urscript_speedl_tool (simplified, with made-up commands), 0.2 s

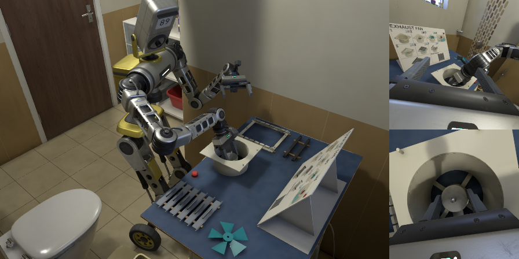R 150 923 1081, 34 91 -25, -61 1 -79, 59. L 181 703 1254, 6 10 -99, -100 2 -6, 110. Base. Camera 1810, -1 58 81, 100 1 0

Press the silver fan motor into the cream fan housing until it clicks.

right: speedl(in_tool([-0.006, 0.001, 0.026, 0.02, 0.01, 0.01]), a=5)
right: rq_move(141)
left: speedl(in_tool([0.000, 0.000, 0.000, 0.00, 0.00, 0.00]), a=5)
left: rq_move(0)
set_base([0.000, 0.000, 0.00])
